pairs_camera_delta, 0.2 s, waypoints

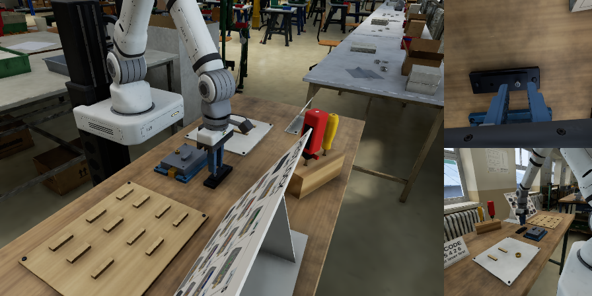R -18 47 776, -2 86 52, -49 44 -75, 23. Base. Camera 490, 2 -85 -52

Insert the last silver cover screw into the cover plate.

position x=+0 y=+11 z=+6
